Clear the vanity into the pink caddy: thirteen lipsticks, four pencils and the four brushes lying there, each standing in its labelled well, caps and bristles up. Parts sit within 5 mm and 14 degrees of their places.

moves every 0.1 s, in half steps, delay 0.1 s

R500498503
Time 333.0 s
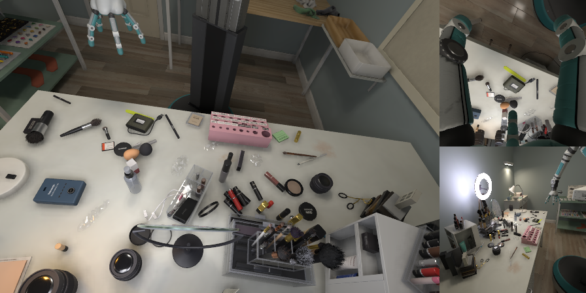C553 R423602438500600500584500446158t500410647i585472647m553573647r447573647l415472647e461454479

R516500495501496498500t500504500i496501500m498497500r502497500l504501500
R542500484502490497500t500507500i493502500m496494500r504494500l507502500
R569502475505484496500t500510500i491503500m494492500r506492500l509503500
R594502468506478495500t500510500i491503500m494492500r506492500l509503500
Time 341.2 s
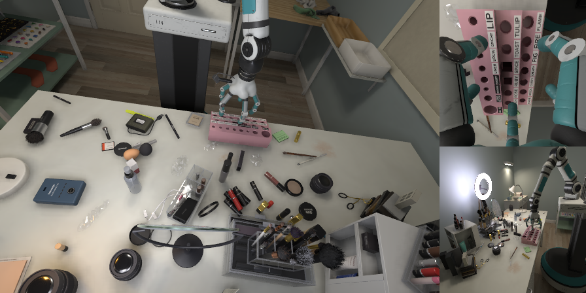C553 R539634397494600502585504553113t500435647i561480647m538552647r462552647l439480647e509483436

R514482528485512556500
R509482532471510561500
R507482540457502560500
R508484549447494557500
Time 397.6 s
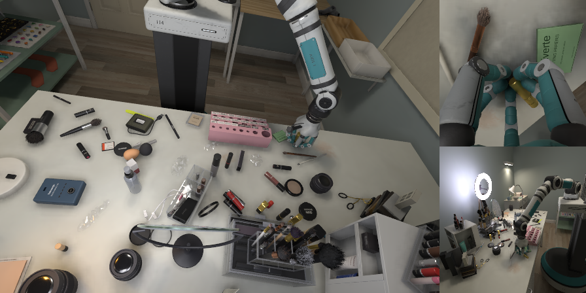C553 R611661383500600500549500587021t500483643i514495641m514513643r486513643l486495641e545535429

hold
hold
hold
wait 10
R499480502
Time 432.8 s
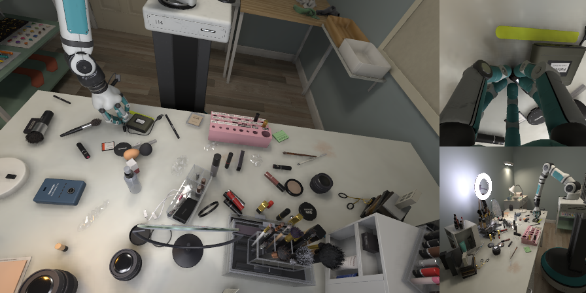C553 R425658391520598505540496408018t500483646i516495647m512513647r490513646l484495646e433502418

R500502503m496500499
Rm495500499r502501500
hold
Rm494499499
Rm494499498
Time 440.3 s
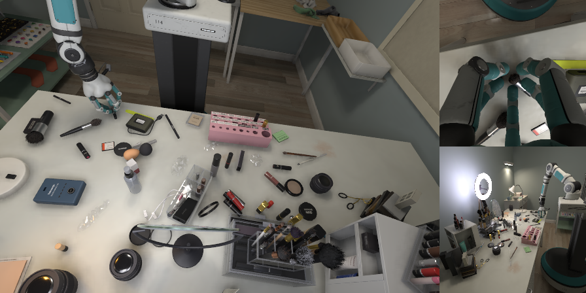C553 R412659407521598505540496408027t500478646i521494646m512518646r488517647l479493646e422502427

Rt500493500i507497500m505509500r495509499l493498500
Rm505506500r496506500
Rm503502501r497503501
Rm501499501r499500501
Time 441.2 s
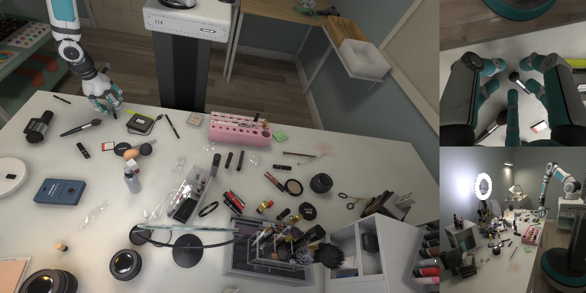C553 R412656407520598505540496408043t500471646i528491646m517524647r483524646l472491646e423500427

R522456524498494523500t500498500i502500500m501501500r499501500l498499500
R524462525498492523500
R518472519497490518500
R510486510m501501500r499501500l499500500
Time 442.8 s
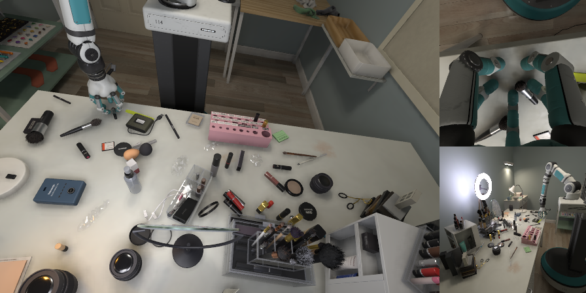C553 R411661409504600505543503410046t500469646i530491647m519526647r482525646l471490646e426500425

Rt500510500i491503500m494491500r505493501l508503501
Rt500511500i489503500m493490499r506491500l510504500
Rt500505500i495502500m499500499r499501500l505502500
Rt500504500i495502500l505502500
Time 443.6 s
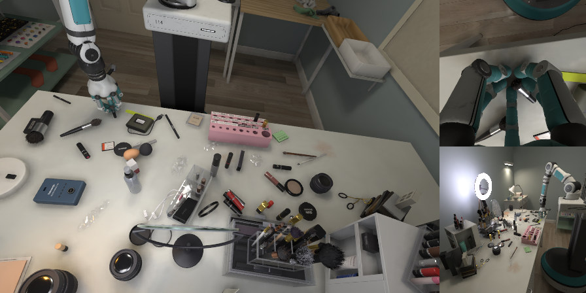C553 R411661409504600505543503410022t500484645i514496644m514514646r486515645l485495645e425500425

hold
hold
Rt500496502i504499502m496502500r504502501l496499502
hold
Rt500498501i502500501m494500499r505501500l498500501
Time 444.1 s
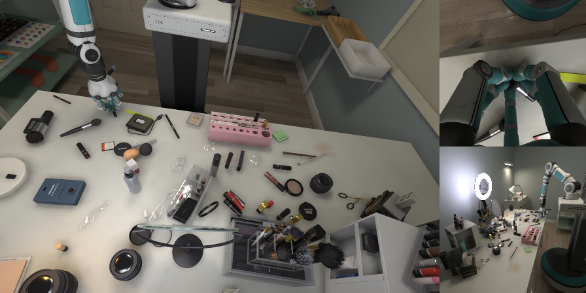C553 R411661410504600506543503410017t500487644i512496643m514511645r485512644l487496643e425500425

R502500501t500503498i496502497m491496495r508497496l505502497
Rt500505498i493502496m490494495r509496496l507502496
hold
Rt500502499
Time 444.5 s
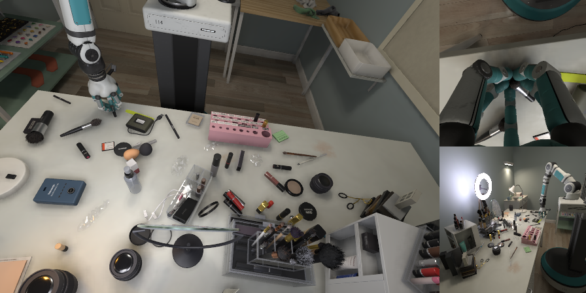C553 R411661410504600506543503410017t500487643i512496643m514511645r486512644l487496643e425500425

Rt500501499i496502498
Rt500495502i503499502m496502500r504503501l497499502
Rr504503500
Rt500498501i501500500m494501498r505501499l499500500
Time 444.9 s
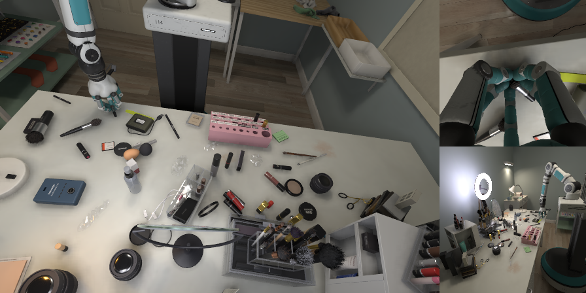C553 R411661410504600506543503410017t500487644i512496643m514511645r486512644l487495643e425500425

Rt500503498i496502497m491496495r508497496l504502497
Rt500505497i494502496m490494495r509496496l506502496
Rt500504498
Ri496502498m491496496
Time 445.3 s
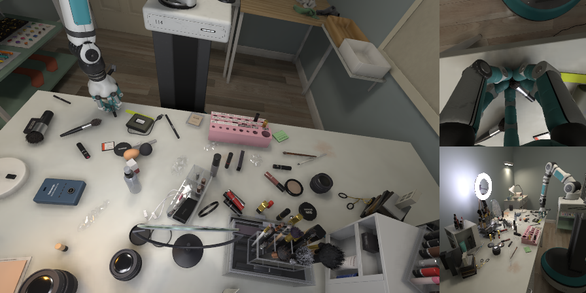C553 R411661410504600506543503410017t500487643i512496642m513511644r486512644l487496643e425500425

hold
Rt500496502i504499502m496502500r504503500l496499502
hold
Rt500498501i501500501m494501499r505501500l498500501
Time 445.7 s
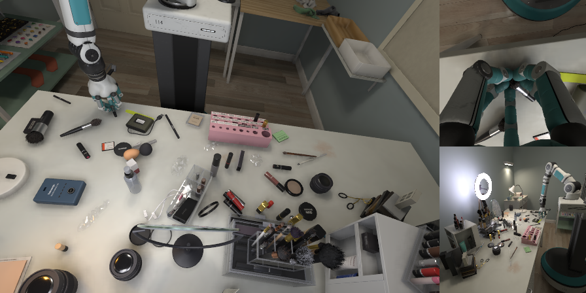C553 R411661410504600506543503410017t500487643i512496643m514510645r485512644l487495643e425500425

Rt500503499i495502498m491496496r508496497l505502498
Rt500505498i493503497m490495495r509495496l507503497
Ri495502497
Rt500502499
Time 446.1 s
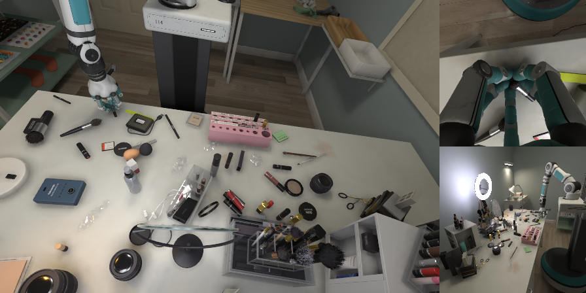C553 R411661410504600506543503410017t500487644i512496643m513511645r486512645l488496643e425500425

Rt500498500i500500499m493499497r506499498l500500499
Rt500496502i504499502m496502500r504502500l496499502
Rt500497501i502500501m495500499r505501499l498500501
Rt500502499i497501498m492496496r508497497l503501498
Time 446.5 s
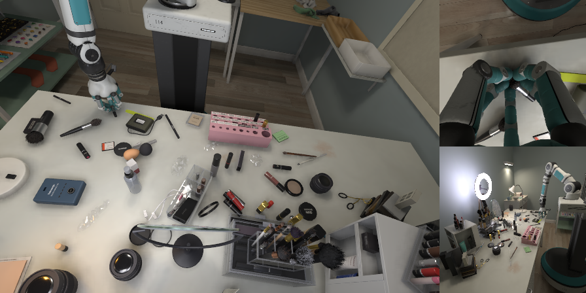C553 R411661410504600506543503410018t500486644i513496643m514511645r485513645l487495643e425500425

Rt500504498i494502497m490494495r509495496l506502497
Rl505502497
Rm491496496
Rr508496496
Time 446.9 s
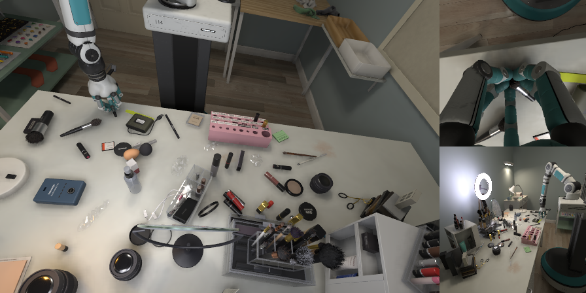C553 R411661410504600506543503410016t500487643i512496643m514510645r486512644l488496643e425500425

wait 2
Rt500496502i504499502m496503500r504503500l496499502
hold
Rt500499500i499501499m493499497r506499498l501501499
Rt500504498i494502496m490494495r509495496l506502496
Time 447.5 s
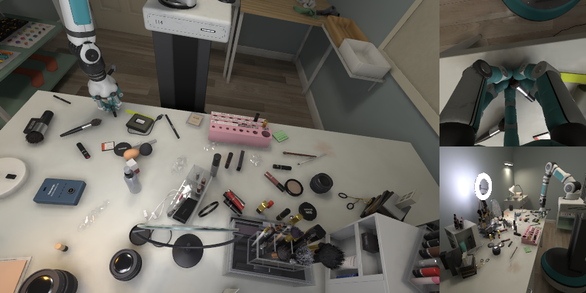C553 R411661410504600506543503410019t500485645i514495644m514512645r485513644l485495644e425500425

hold
Rm491495496
Ri496502498m491496496l504502498
Rt500499500i500501500m493499498r506500498l500501500
Rt500496502i504499502m496503500r504503500l496499502
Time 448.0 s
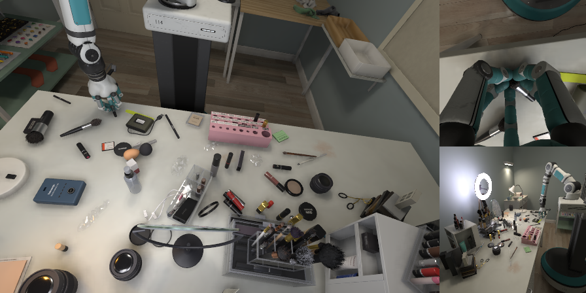C553 R411661410504600506543503410016t500487643i512496643m513510645r486512644l488495642e425500425

Rt500498501i502500501m494501499r505501499l498500501
Rt500502499i497502498m492497496r508497497l503502498
Rt500504498i494502497m490495495r509496496l506502497
Rm491495495
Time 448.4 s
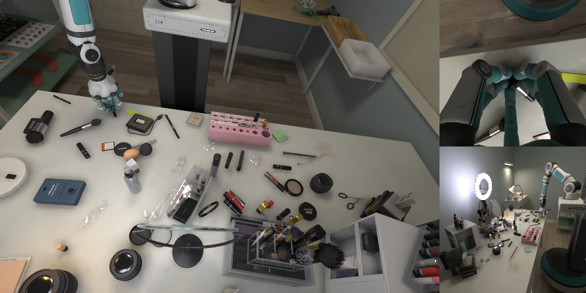C553 R411661410504600506543503410018t500485644i513496643m514511645r485513644l486495643e425500425

hold
Rm491496496
Rt500498501i501500501m494500499r506500499l499500501
R499490502t500496502i504499502m496502500r504502500l496499502
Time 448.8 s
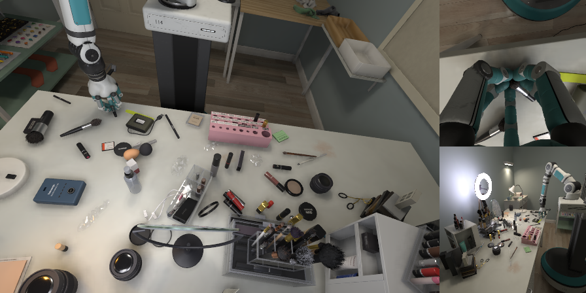C553 R411661410504600506543503410016t500487643i511496643m513510644r486512644l488495643e425500425

R499476502t500497501i502500501m494501499r505501500l498500501
R506464499t500502499i496502498m491496496r508496497l503502498
R520460497t500504498i494502497m491495495r509494495l506502497
R545458496m491495495
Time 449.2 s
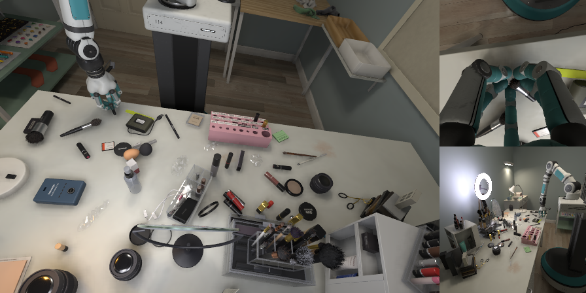C553 R411657409504600506543503410019t500485644i513496644m513511645r485514645l486495644e428496427

R576458495500502500500
R599460492500512497500
R610464487499526494500t500496502i504499502m496503500r504502500l496499502
R613466483499538492500
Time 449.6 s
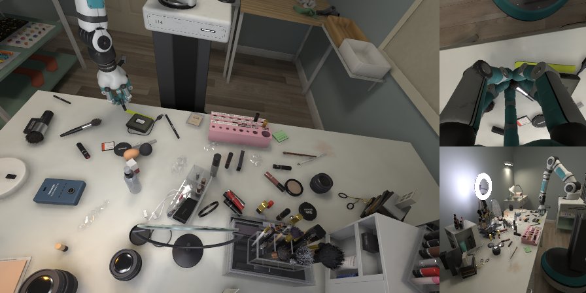C553 R426648408504600506539503408016t500487643i511496643m513510644r485512645l488495643e440488428

R614468481498546489500t500498501i502500501m495501499r505500499l498500501
R613470480498552486500t500503498i496502497m492496496r508495496l504502497
R613470480499556484500t500505498i493502496m491494495r509494495l507503496
R615474484503558480500t500504498
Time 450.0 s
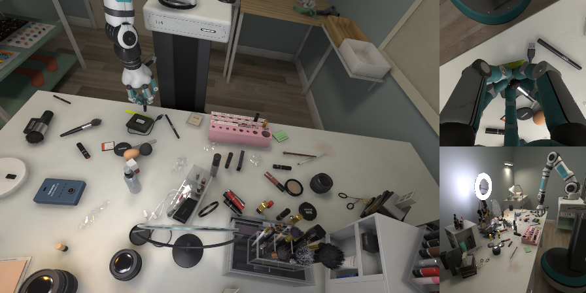C553 R452641404512599502507501400019t500485644i513496644m513512645r485514646l486495644e454481429

R616478485509558474500i496501498
R614482481516558469500t500499500i501500500m494499498r507498497l500501500
R614486478522556464500t500496502i504499502m496502500r504502500l496499502
R614488478527554460500t500496502
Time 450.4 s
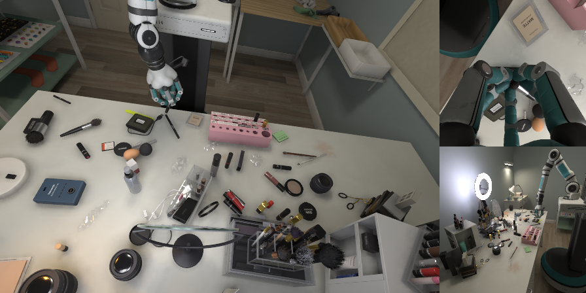C553 R478636400529596500464511407017t500487643i511496643m513510644r485513645l488496643e465479430

R614488475532550457500t500501500i499501500m493498498r507498498l501501500
R613488473540546453500t500504498i494502497m491495496r509494495l506502497
R613486470549544449500m491495495
R610482467555540447500
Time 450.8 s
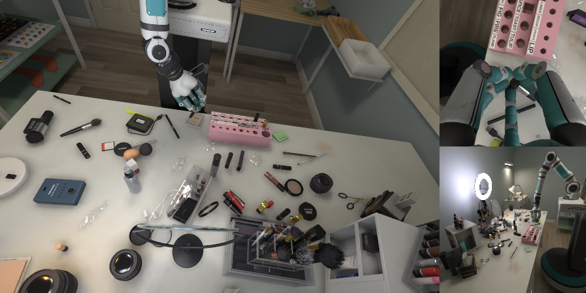C553 R505633395557582507442547433018t500486644i512496643m513511645r485513646l487496643e470485421

R608476463560536447500
R606476462559530452500t500496502i504499502m496503500r504502500l496499502
R606478462552524457500
R596488465538516469500t500498501i502500501m495501499r505500499l499500501
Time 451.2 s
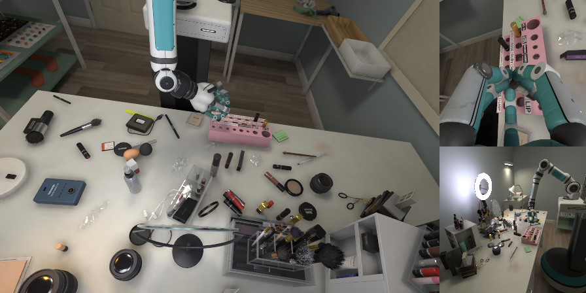C553 R530628388585550518454586479017t500486644i511496643m513510644r485513645l487495643e476500407

R577500471t500503498i496502497m492496496r509495495l505502497
R553510480502502494500t500505497i494502496m491494495r509493494l507502496
R526518489500502497500t500504498r509494495
R506516495
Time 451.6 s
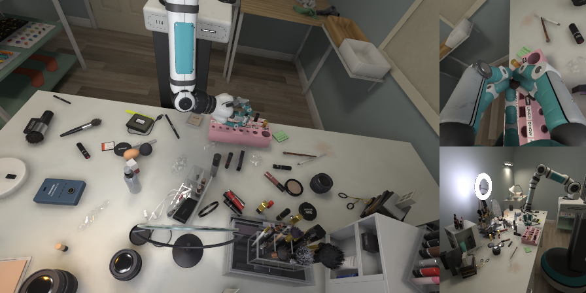C553 R548627382592535520465594497017t500487643i511496642m513510644r485513645l488496643e485509402

R498508499t500499501i500500501m494499498r507498498l500501500
Rt500496502i504499502m496503500r504502500l496499502
Ri504499502
Rt500500499i499501500m493499498r507498498l501501500
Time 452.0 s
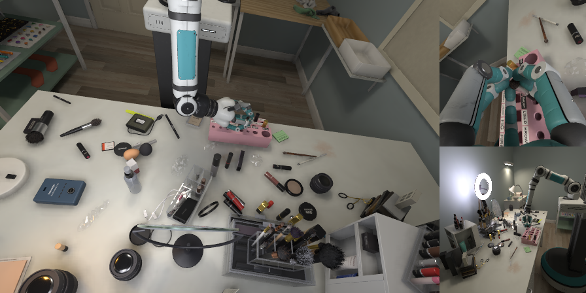C553 R549630381592534519466594497018t500486644i512496643m514511645r485513645l487495643e486512400

Rt500504498i494502497m491494496r509493495l506503497
hold
R497496500t500503499m491495496
Rr509495495
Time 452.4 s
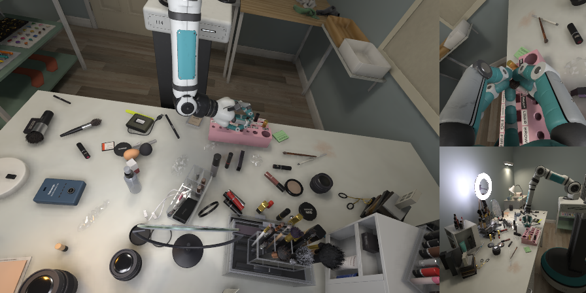C553 R549630381592534519466594497017t500487643i511496643m513510645r485513645l488496643e486512400

Rt500496502i504499502m496503500r504502499l496499501
hold
Rt500498501i502500501m495501499r505500499l499500501
Rt500503499i496502498m492496496r509495496l505502498
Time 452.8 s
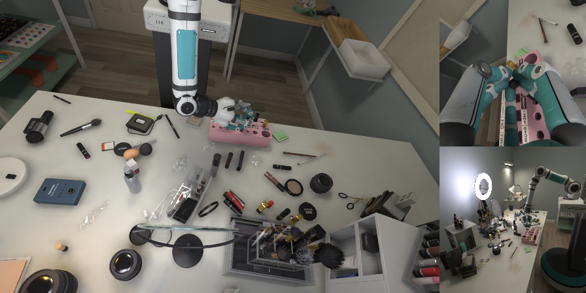C553 R549630381592534519466594497020t500484645i513495644m513511645r485515646l485495644e486511401

Rt500505497i494502496m491494495r510493495l507502496
Rt500504498
hold
Rt500497501i502500501m494501499r505500498l498500501
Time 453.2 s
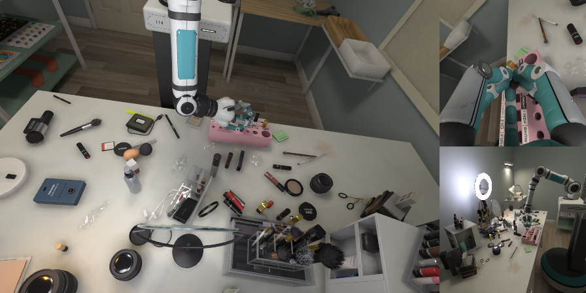C553 R549630381592534519466594497016t500487643i511496642m513510645r486513645l488496643e486511401

R499500502t500496502i504499502m496503500r504502499l496499502
R500510503508502503500
R502520501512504504500t500501499i498501499m493498497r507497497l502501499
R504516501509504502500t500505498i494502497m491494495r509493495l506502497
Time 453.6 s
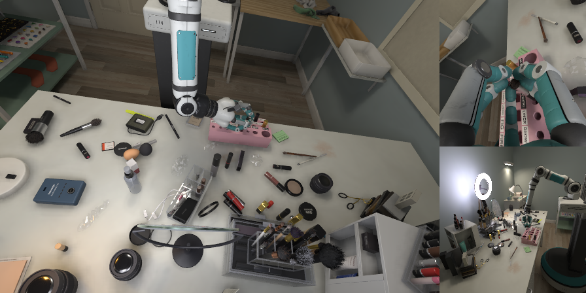C553 R549631381592535519464593501021t500484645i514495644m514512645r485515646l485495644e486513400

R508506503
R506504505
R502506504t500498500i501500500m494500498r506499498l499500500
R497508500t500496502i504499502m496503500r504502500l496500502
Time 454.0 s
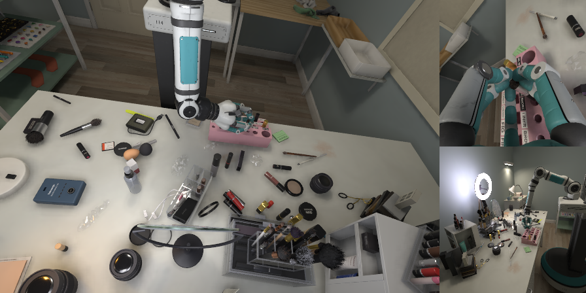C553 R551634381592535519464593504016t500487644i511496643m513510644r485513645l488495643e487515399

R494510501
R490506500t500501499i499501499m493498497r507497497l502501499
R486502499t500505497i494502496m491495495r509493494l506502496
R481502498i494502497r509493495
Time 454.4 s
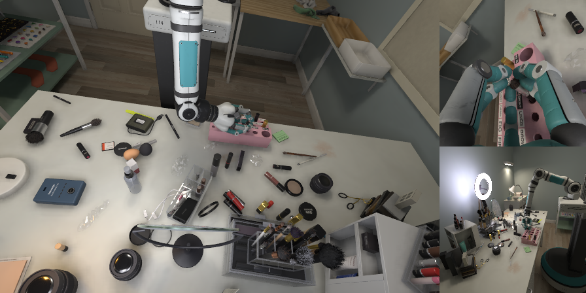C553 R550636381592535519464593504020t500484645i514495644m513512645r485515646l485495644e487517398

R483502500
R487504500t500498501i501500501m494500499r506499499l499500501
R493504500t500496503i504499503m496502501r504502500l496499503
R497502500t500496502i504499502m496502500
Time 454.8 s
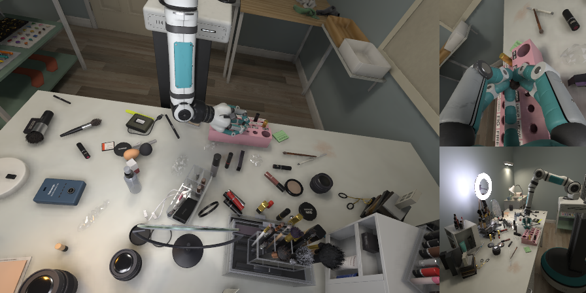C553 R547637380592535519464593504017t500487643i511496642m513510644r485513645l488496642e485517397

Rt500499500i501500500m494500498r506499498l499500500
Rt500504498i495502497m492495496r509494496l505502497
Rt500505497i494502496m491495495r509493495l506503496
Ri495502497
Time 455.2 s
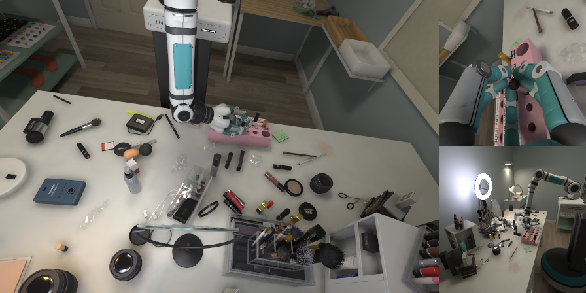C553 R547637380592535519464593504017t500486644i512496643m513510645r486513645l487495643e485518397

Rt500502499
hold
Rt500499500i499501499m494497497r507496496l502501498
Rt500493502i505499502m498503500r503502499l496499501
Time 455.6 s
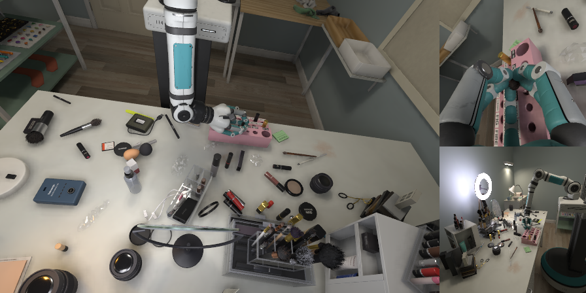C553 R547637380592535519464593504016t500488643i511496643m513510644r486513645l487495643e485518397

Rt500486503i514496503m504510501r498508501l488497503
Rt500484503i516495504m505513502r496511502l485496504
Rm505513502r497510502
Rm502508501r498506501l494498501
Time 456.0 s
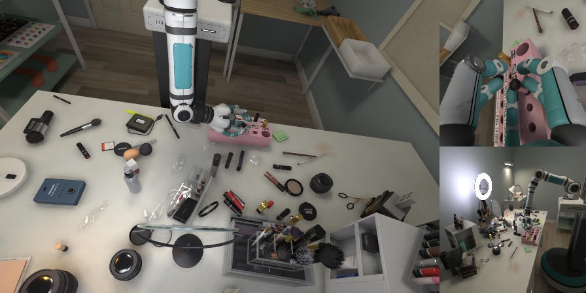C553 R547637380592535519464593504041t500471646i526492646m518522646r483523647l474491646e485518397

Rt500499500m500503500r499502500
hold
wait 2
R482484497
R467472488
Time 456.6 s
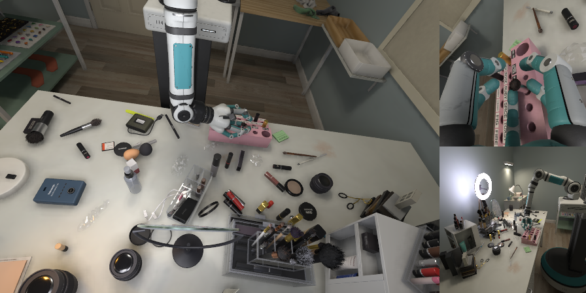C553 R547637380592535519464593504045t500470646i528491647m518525646r482525647l472491647e485518397

R466472465500498500500
R477474440498492503500t500498500i502499500m501501500r499501500l498500500
R491468416485474516500
R500456397470454533500
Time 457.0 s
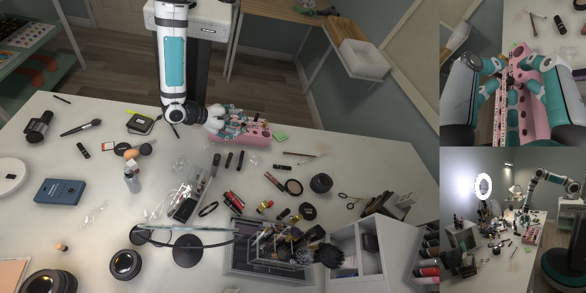C553 R541632372591536521463593502045t500470646i529491647m518525646r482525647l471491647e480515398

R501448388461446548500
R494448388455446556500
R485464394454448561500
R477484400453450565500
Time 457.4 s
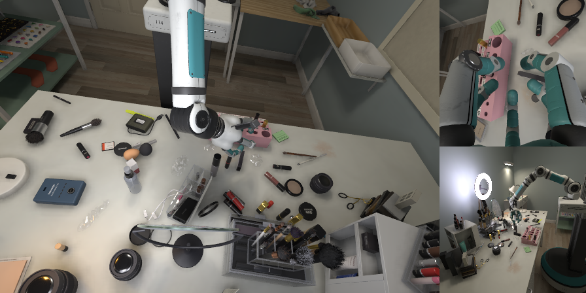C553 R539622345556575536440566455048t500468646i530490647m519526646r481526647l470491647e490512401

R473510407455450566500
R471532413459452564500
R473550420467464550500
R479556432478476533500
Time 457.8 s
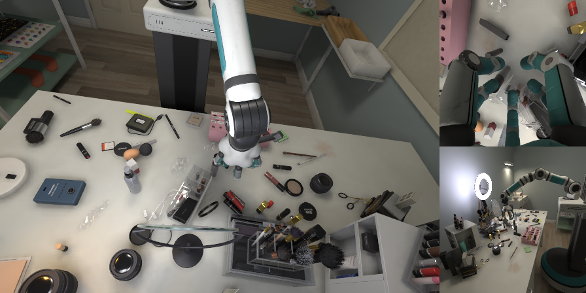C553 R533625326508597521442522422048t500468646i530490647m519526646r481526647l470491647e499519400

R481556456490488517500
R486548479
R491530496
hold
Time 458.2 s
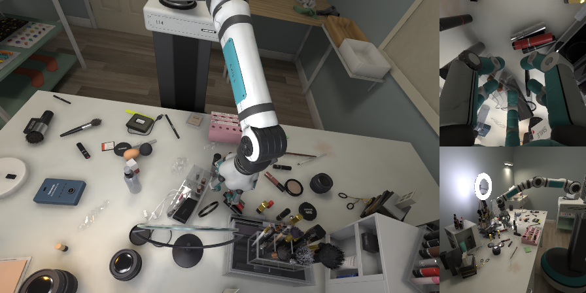C553 R529636314491599511449505414048t500468646i530490647m519526646r481526647l470491647e502535396

hold
hold
hold
hold
R505524514498500499500
